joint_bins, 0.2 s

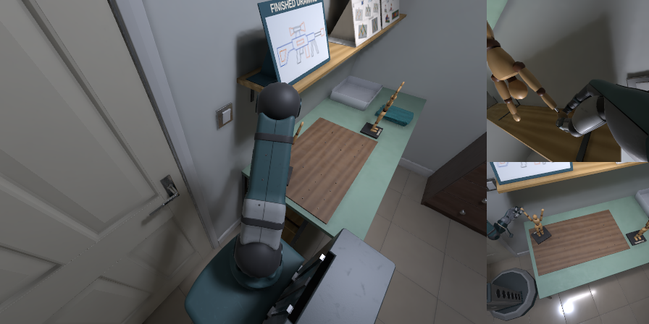R joints 56 38 141 -106 -109, 313 -442 362, -8 -90 42, 99 -12 -7, 2, tips 17 34 124, 17 57 125, 7 45 63. Torso joints 685. Base. Head -46 49. Camera -5 117 874, 46 -47 -75, -72 -70 0

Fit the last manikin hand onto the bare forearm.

128 130 127 127 128 0 128 128 128 128 128 128 128 128 128 128 128 128 128 128 128
